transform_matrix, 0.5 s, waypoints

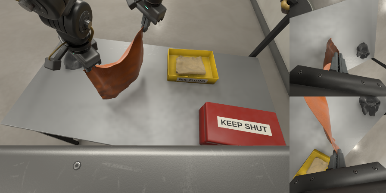R 645 2 323, 19 21 -96, 64 71 29, 2. L 425 199 324, 19 22 -96, 64 71 29, 2. Base. Head 0 61. Camera 115 0 674, 48 0 -87, 0 -100 0
right matrix: -0.744 0.639 0.195 0.645 0.668 0.713 0.214 0.002 -0.002 0.290 -0.957 0.323; gripper: 0.002
left matrix: -0.743 0.641 0.191 0.425 0.669 0.711 0.217 0.199 0.003 0.288 -0.957 0.324; gripper: 0.002
base: 0.000 0.000 0.000
head: 0.001 1.065

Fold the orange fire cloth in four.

right matrix: -0.745 0.640 0.189 0.642 0.667 0.715 0.209 -0.001 -0.001 0.282 -0.960 0.322; gripper: 0.000
left matrix: -0.744 0.643 0.180 0.421 0.668 0.716 0.205 0.195 0.004 0.273 -0.962 0.322; gripper: 0.000
